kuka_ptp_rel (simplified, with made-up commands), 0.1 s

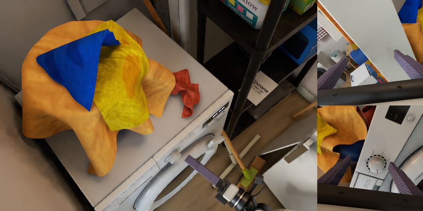R joints -28 30 -34 112 -109 -34 19, 399 -149 812, 98 21 -3, 1 -20 -98, 102. L joints 12 66 63 144 -90 91 3, 363 346 1276, 95 -18 -24, -27 -86 -43, 128. Torso joints 358. Camera 239 -13 1756, 38 -17 -91, -60 -79 -11

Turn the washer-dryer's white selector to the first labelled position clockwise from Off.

R: PTP_REL {A1 2.82, A2 -1.37, A3 -2.56, A4 -3.74, A5 -0.59, A6 -2.57, A7 6.31}
R: GRIP(100.9)
L: PTP_REL {A1 -0.02, A2 -0.03, A3 -0.02, A4 0.08, A5 -0.04, A6 -0.01, A7 0.03}
